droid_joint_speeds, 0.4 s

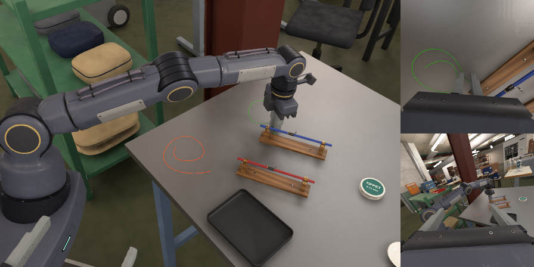R joints -8 10 -16 111 66 86 70, 378 -71 1159, -3 100 -9, 98 1 -20, 110. L joints 26 68 -40 21 21 82 -6, 584 570 832, 0 0 -100, 55 -84 0, 15. Torso joints 475. Camera 582 -256 1595, -19 68 -71, 96 27 0

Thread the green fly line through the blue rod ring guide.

[0.00, 0.00, 0.00, 0.00, 0.00, 0.00, 0.00, 0.00, -0.09, -0.12, -0.05, 0.21, 0.00, -0.13, 0.25, 0.86, 0.000]
